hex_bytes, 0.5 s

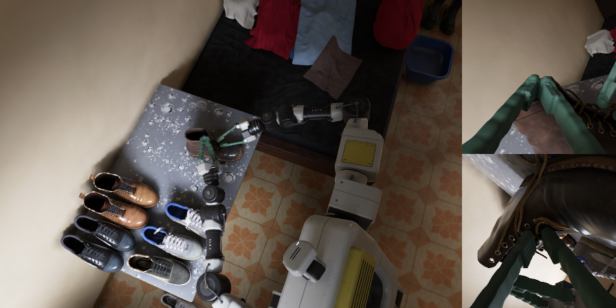R -100 1440 649, -90 38 -23, 44 66 -61, 10. L -165 1352 622, -18 -4 98, 69 71 15, 0. Camera 1540, -3 93 38, 100 4 0

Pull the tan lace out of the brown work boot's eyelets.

8057F98417FF7FC7F1EBC800800800800800800FF1
